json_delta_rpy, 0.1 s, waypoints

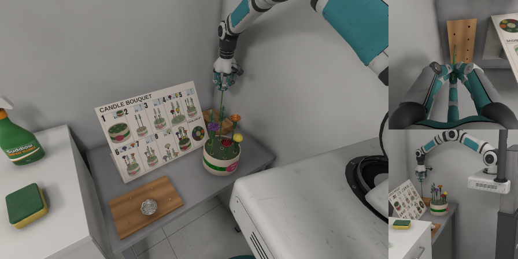R 765 -86 220, 7 -5 -100, 68 73 1, 7, tips 0 -11 147, 11 -3 147, 7 9 147, -7 9 147, -11 -3 147. Camera 20 334 628, 73 -27 -62, -33 -94 2

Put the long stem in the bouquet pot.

{"arm": {"position": {"x": -0.2, "y": -0.1, "z": 15.7}, "thumb": {"thumb_x": 0.0, "thumb_y": 16.9, "thumb_z": -10.7}, "index": {"index_x": -22.4, "index_y": 7.6, "index_z": -17.1}, "middle": {"middle_x": -15.8, "middle_y": -20.6, "middle_z": -17.7}, "ring": {"ring_x": 15.3, "ring_y": -20.7, "ring_z": -17.7}, "little": {"little_x": 25.1, "little_y": 8.4, "little_z": -18.6}}}
